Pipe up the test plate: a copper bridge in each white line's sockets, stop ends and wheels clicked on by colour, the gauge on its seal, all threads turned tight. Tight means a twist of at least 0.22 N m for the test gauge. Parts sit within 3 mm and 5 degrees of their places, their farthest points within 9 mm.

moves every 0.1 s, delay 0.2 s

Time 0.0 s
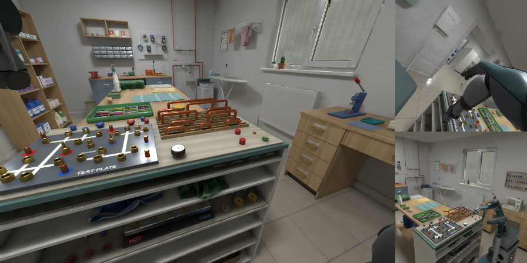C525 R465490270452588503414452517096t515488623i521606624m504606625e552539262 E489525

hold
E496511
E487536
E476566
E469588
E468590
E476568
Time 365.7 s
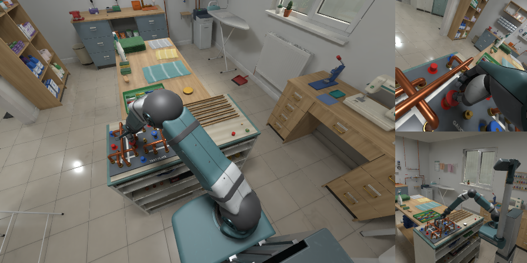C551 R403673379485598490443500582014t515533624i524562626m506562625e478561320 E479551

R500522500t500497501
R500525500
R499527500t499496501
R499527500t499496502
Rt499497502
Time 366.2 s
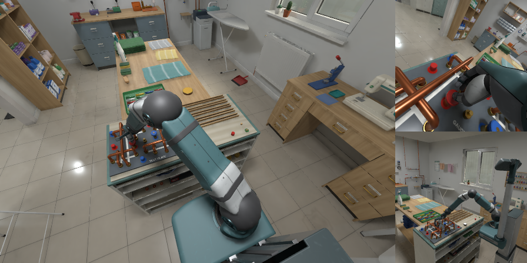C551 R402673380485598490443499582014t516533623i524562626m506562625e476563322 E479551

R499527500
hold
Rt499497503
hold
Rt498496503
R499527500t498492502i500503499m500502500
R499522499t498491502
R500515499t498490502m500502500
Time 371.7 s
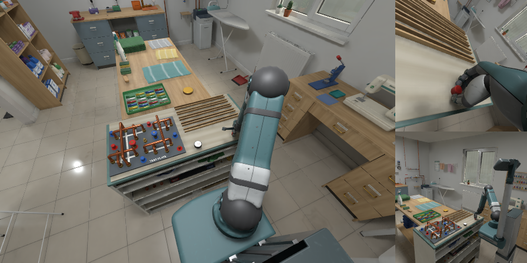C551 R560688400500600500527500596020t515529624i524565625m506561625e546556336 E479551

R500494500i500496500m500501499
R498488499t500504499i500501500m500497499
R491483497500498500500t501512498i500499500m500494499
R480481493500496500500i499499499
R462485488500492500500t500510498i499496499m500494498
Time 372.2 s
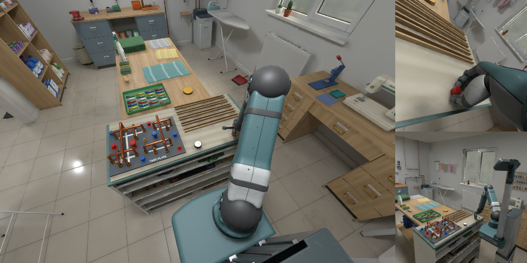C551 R560686400500600500527500596018t515527624i524562625m506560625e545554334 E479551

R447490483500489500500i499495498m499493497
R439493480499487500500t500510497i499494498
R437495479499485500500t500512496
R435496479500484500500t501514496i499494499m500493497
R434495480500484501500i499493498
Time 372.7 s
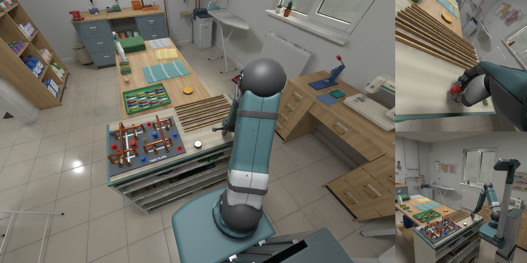C551 R539679393500600500511500599015t516531624i523562625m506558625e535546327 E479551

R433495480500484501500
R434496479500483501500
R434497478499483501500
R434496479499483501500
R438498480500484501500
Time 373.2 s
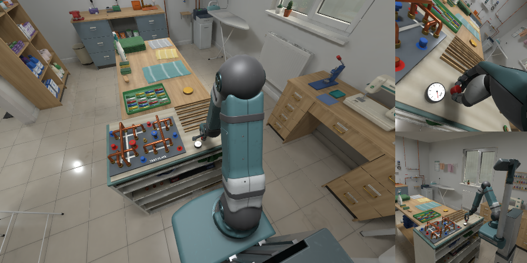C551 R506676382501600500482500598014t516531624i523562625m506558625e521542322 E479551

R445500482500486501500
R457502486500489501500
R470503490500493501500
R482504494500496501500
R491503497t500509498i500496499m500494498
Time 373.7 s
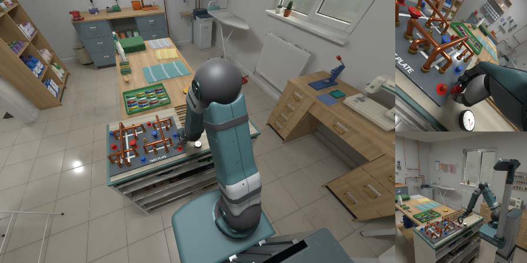C551 R478676374501600500456500590014t516531624i523562625m506558625e509542318 E479551

R496502499
Rt500510497
Rm499495497
hold
hold
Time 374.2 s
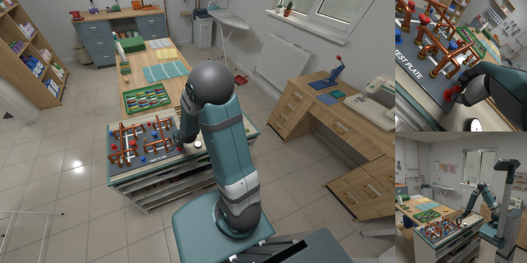C551 R473677372500600500453500588015t515530624i524562625m507558626e506543318 E479551

hold
R501501501
R503503501
R503504501
R501504501
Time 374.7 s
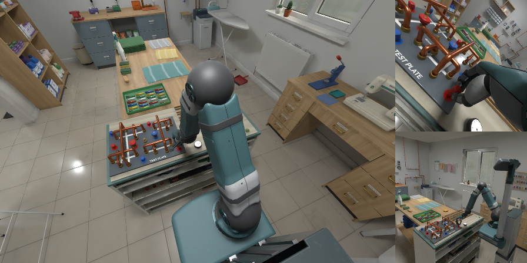C551 R473677372500600500453500588014t515531624i524562625m506558625e506543318 E479551

R501504501
R501504500499501500500
R500503500
R499502501500500500500
R499502500
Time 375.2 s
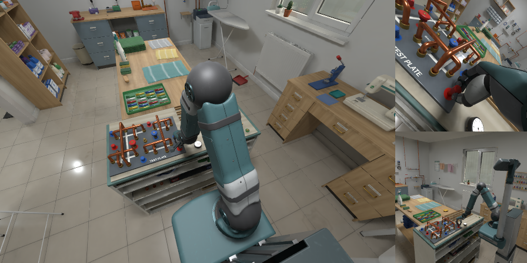C551 R474679373500600500454500589014t515531624i524562625m506558625e506545320 E479551

R499503499
R500504499t500512496i499495498m500494497
R501504499t501513496i499494498m500493497
R501504500t501514496
R501505500
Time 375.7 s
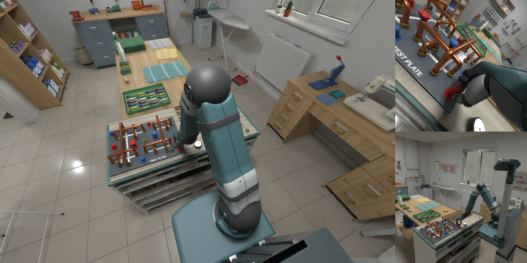C551 R474680373500600500454500589014t515531624i524562625m506557625e505545321 E479551

hold
R500504500
hold
hold
R500502500t502518494i498492497m500491496
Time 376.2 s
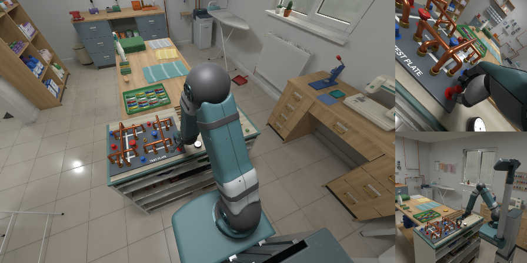C551 R474681373500600500454500589014t515531624i524562625m506557624e505546321 E479551

R500500500t502519494
Rm499491496
R499502499
R500502500
R501503501
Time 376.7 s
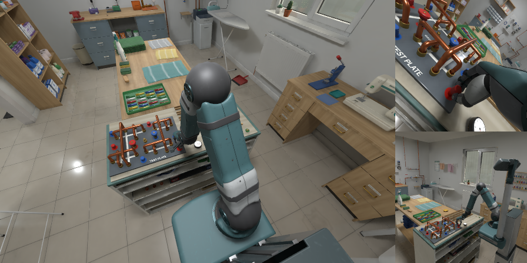C551 R474680373500600500454500589013t515531624i523561624m507557625e505545321 E479551

hold
R500504501
R500504500
R500504499
R500505499
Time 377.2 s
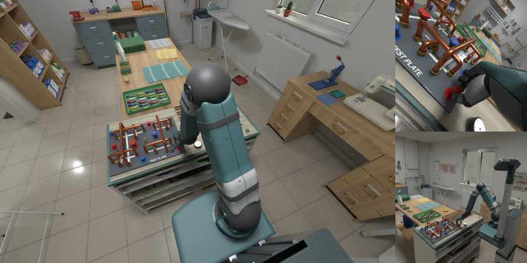C551 R474681373500600500454500589013t515531624i523561624m506556624e505546322 E479551

R499505500
R500506500
R501506500
hold
R500503500
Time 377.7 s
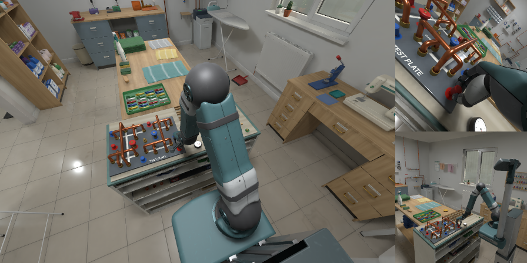C551 R474681373500600500454500589013t515531624i523561624m506556624e504546322 E479551

hold
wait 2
R500501500t501510497i499496499m500496498
R500500500t501500500i500499500m500499500
Rt500498500i500502500m500502500
R500500500t500496500i500504500m500504500
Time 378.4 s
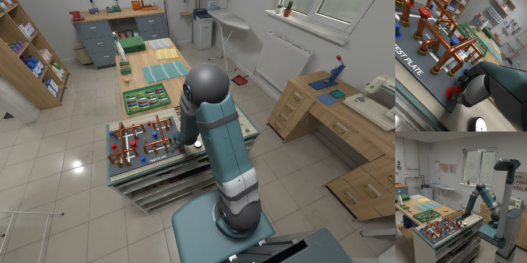C551 R474682373500600500454500589014t515531624i523561624m506556624e505546322 E479551

R500497500t500495500i500507500m500511500
R500493500m500512500
R500488500t501499500i500502500m500507500
R500485500t501506500i501498501m501497501
R498488501m501497501
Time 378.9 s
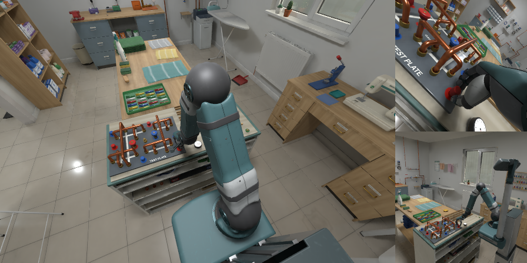C551 R474680373500600500454500589028t515525624i523568624m506567625e505545321 E479551

R497493503i500497500m500496500
R496497505500499500500t500503500i500495500m500496500
R495500505t500502499i499498499m500497499
R496502504t499501500i500497500m500498500
R497503503t500503499m500498499
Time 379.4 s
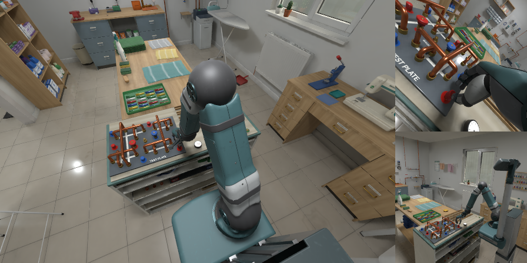C551 R473675374500600500454500589019t516531624i524565625m506564625e507543317 E479551

R498502502t500500501m500500501
Rt500503499m500498499
Rt500498500m500501500
Rt500499500
Rt500498501m500501501
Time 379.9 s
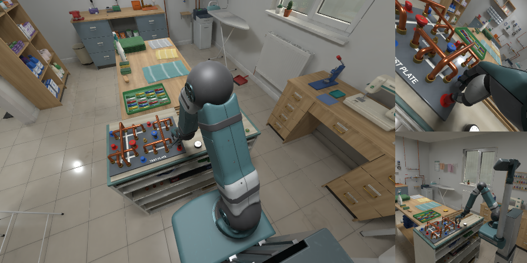C551 R471676375500600500453500588013t515533623i524562625m506561625e506544319 E479551

R500502500
R500504500
R500507500
R500509500
R501512500t499500500
R501514500t498500500
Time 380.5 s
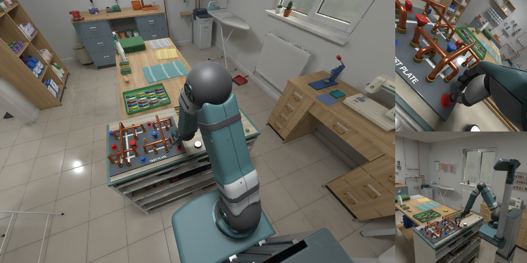C551 R471677375500600500453500588016t516531624i524562625m506562626e505544320 E479551

R501516500
R500518500t497498501
R500515501
R501516501
Rt498499502
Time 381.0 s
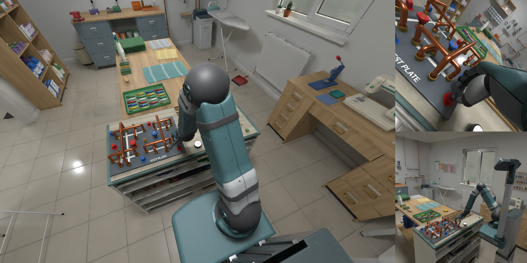C551 R471679376500600499453500588015t516532624i524562625m506562625e504546322 E479551

hold
hold
hold
hold
R501511501t498495501i500503500m500503500
R502504501
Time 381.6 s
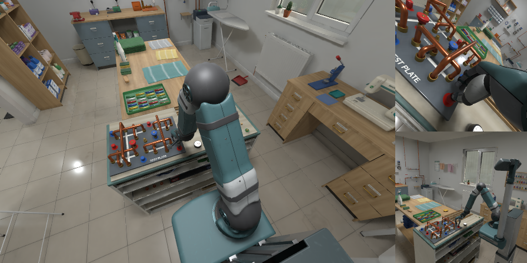C551 R470679376500600499453501588015t515532625i524562625m506562625e504546322 E479551

R506493502501501500500t497494501m500502500
R513483504502503500500t497490500i500504500m500504500
R531484509502507500500t500490499i500509500m500508500
R549493514501512500500t502494499
R560500519500516500500
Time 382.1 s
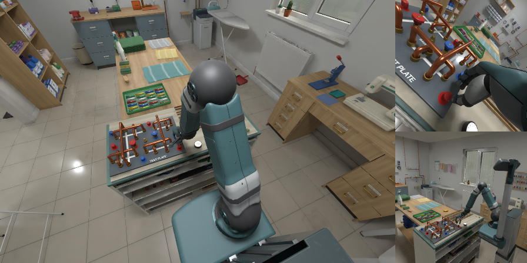C551 R475674376500600500456500590027t513524625i524567625m506567625e507543318 E479551

R564502520500517500500t501500500i500501500
R566502520500517499500
R568503520500517499500
R568503520500517499500
R568503520500517499500
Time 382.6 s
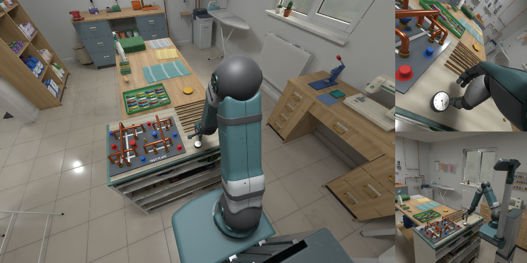C551 R506674385500600500483500599037t515520625i524573625m506573626e520542320 E479551

R569503520501516499500
R569503520501515499500
R569503520500515499500
R569503519500515500500
R569503519500514499500
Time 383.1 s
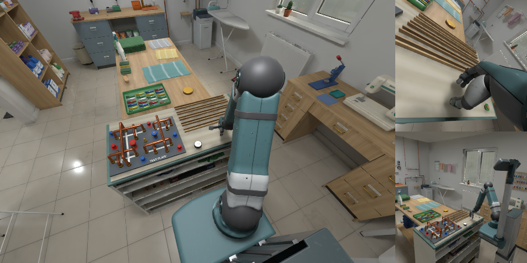C551 R540676395500600500513500599037t515521625i524573625m506573626e534544325 E479551

R567504519500512499500
R563505517500511499500
R556506515500510499500
R543506511501507499500
R529506507501505499500
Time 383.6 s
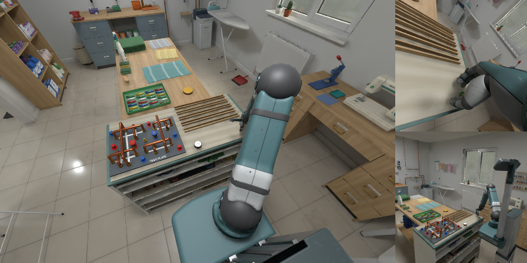C551 R570678404500600499533501594037t515521625i524573625m506573626e548551330 E479551

R516505504
R508504502
hold
hold
hold
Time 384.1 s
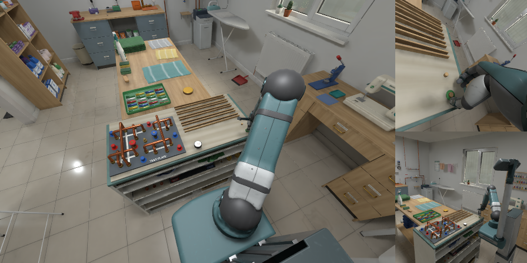C551 R584680407500600500541500591037t515521625i524573625m506573626e555556333 E479551

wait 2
R500504499
R500508498500501501500
R500512499
R501514500500500500500t500506500i500496500m500494500
R500514500
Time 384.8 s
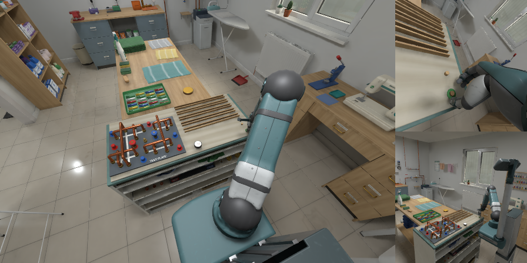C551 R584683407500600500541500591037t515521625i524573625m506573626e555557333 E479551

R500513499t500506500i500496500m500494500
R500509499t500505500i500496500m500494500
R500506500t500505500i500496500m500494500
Rt500500499i500496500m500494500
Ri500496500m500500499
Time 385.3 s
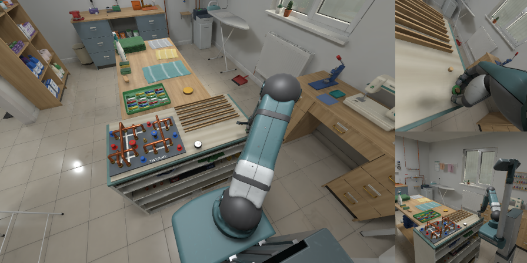C551 R585689407500600500541500591023t515528625i524567625m506565626e557561337 E479551

Ri500495500
Rt500502500i499500500m500498499
R500499500t501507499i499499499m500495499
R500498500t501508499
R500497500i500498499m500496499
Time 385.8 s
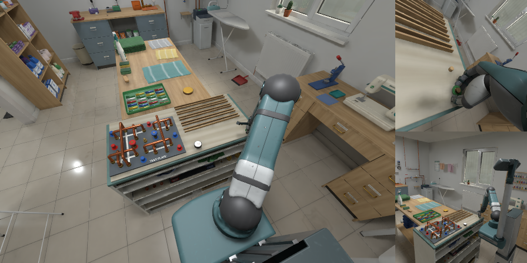C551 R584689407500600500541500591022t515526624i524564626m507562625e557562337 E479551

R500496500t501507498i500497499
R500494500m500495498
R500493499
R500489500
R499485500t500507499
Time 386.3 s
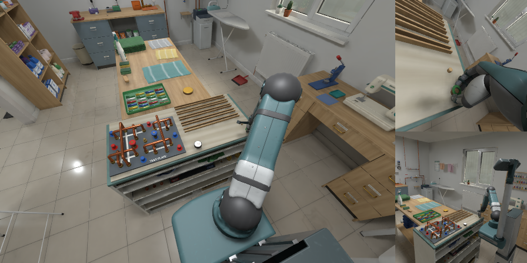C551 R585687407500600500541500591020t515528624i524564625m507561625e557561336 E479551

R494475499500499500500
R485466498500497500500
R467465495500494500500
R450470493500491500500
R439478492500489500500
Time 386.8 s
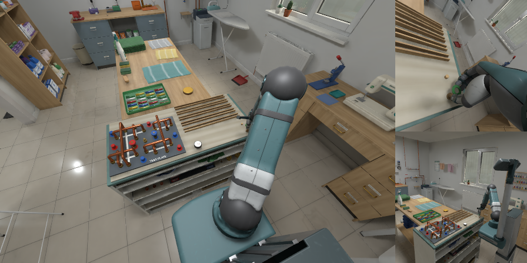C551 R582677406500600500540500592020t516528624i524564625m507561625e553553330 E479551

R435484492499487500500t500509497i499496499m499495498
R433488491499487500500t500510497
R432489491500486501500m499494498
R431490491500486501500
R431490492499485501500
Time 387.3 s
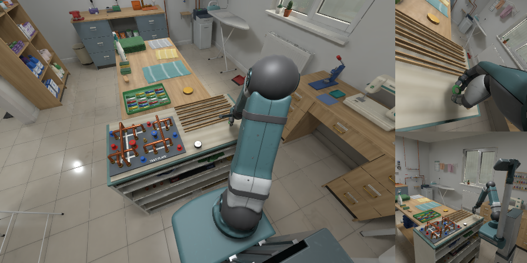C551 R548665402501600500517500598019t515528624i524564625m506561625e539542321 E479551

R431490492499485501500
R430490491500485501500
R430490490500484501500
R430490491500484500500
R430490491500485501500t499509498
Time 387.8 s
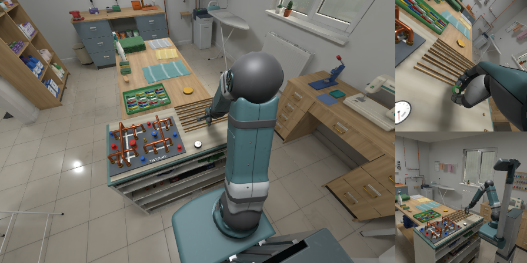C551 R514659398500600500490500600019t516528624i523564625m506561625e526538315 E479551

R429490490500485501500
R429490490500485501500
R430490490500485501500
R430490490499486500500
R430490490499486501500
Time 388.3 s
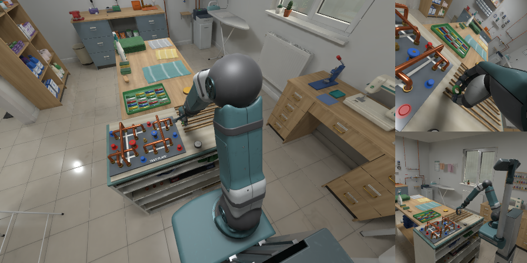C551 R479653393500600500463500593019t515528624i523564625m506561625e516537311 E479551

R430490489500487501500
R430492489500488501500
R431501489500488501500
R434513490500489501500
R442530491500491501500
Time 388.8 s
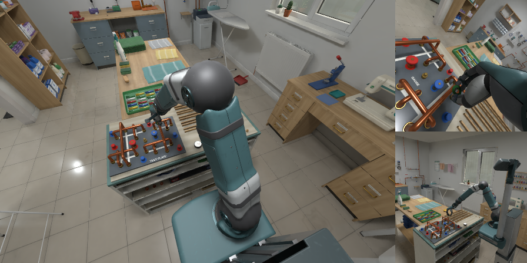C551 R444648389501600500442500581019t515528624i523564625m506561625e504540311 E479551

R454545493500493501500
R470552495500495501500
R483551497
R492540498
R496528499
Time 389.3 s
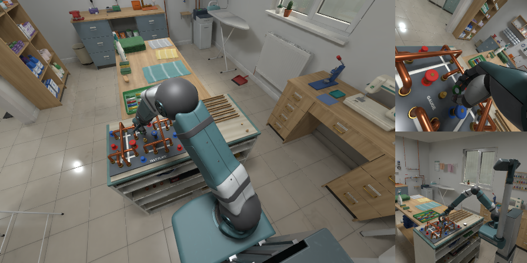C551 R421668386501600500432501573019t515528624i523564625m506561625e488553319 E479551

R499516499
R500509499
hold
hold
hold
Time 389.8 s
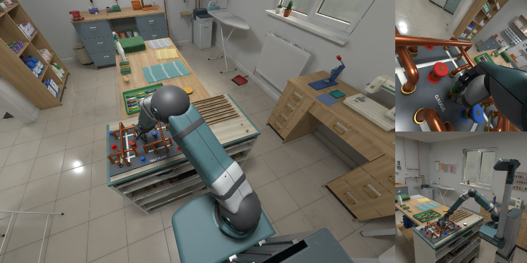C551 R419679385500600500431500573019t515528624i523564625m506561625e483561324 E479551

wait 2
R501501501
R502502502
R502503502
R501503501
hold
R500501500500500500500
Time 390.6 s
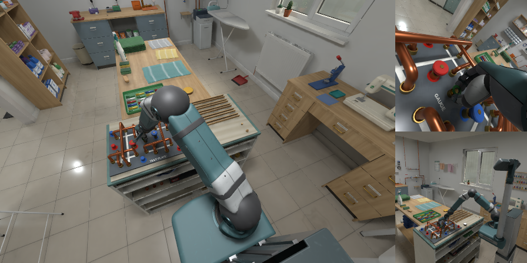C551 R420680386500600500432500573019t515528624i523564625m506561625e482562325 E479551

R500501500
hold
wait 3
R500501499
R500502500
R500503500t499509498m500494497
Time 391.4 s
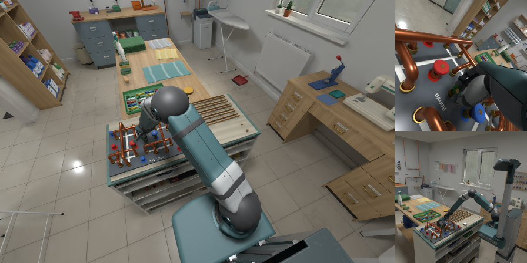C551 R419681386500600500432500573019t515528624i523564625m506561625e482562325 E479551

R500504501
R500505500
R500505500
R500504499
hold
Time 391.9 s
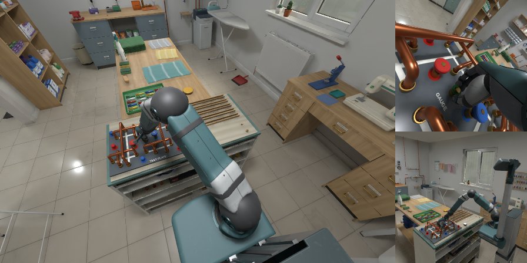C551 R419683386500600500432500573018t512528624i523564625m506560624e482563325 E479551

R500501500t502509498
R500500500
hold
hold
Rt501505499i500498500m500497499
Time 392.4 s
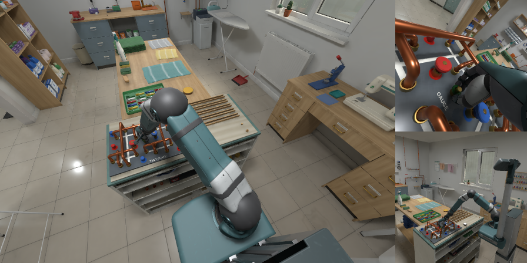C551 R419684386500600500432500573018t513528624i523564625m506560624e481564326 E479551

R500500500500499500500t499500500i500499500m500499500
Rt500498500i500502500m500502500
R500499500500500500500t500496500i500504500m500504500
R500494500t501495500i500507500m500510500
R501487500t502496500i500504500m500509500
R501479500t502498500i500502500
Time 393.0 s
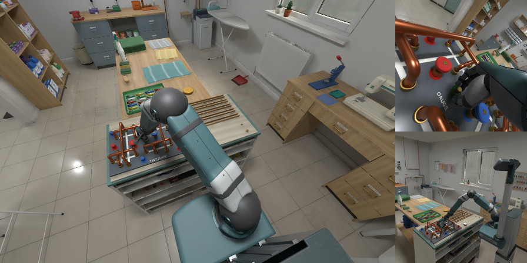C551 R419684386500600500431500573022t512526624i524565625m506561625e481564326 E479551

R501472500i500501500
R505461499500501500500
R512452499
R528453498500504500500
R545462497500506500500t501494500i500507500m500507500
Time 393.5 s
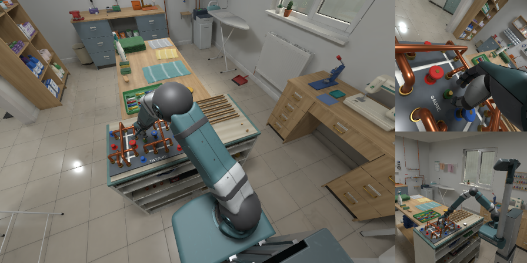C551 R420671386500600500432500573034t514522624i524571625m506571625e486556321 E479551

R557480496499508500500t501488500i500513500m500513500
R564497495499509499500
R566510496500510499500t500493500
R567516496500511500500
R567518496500512500500
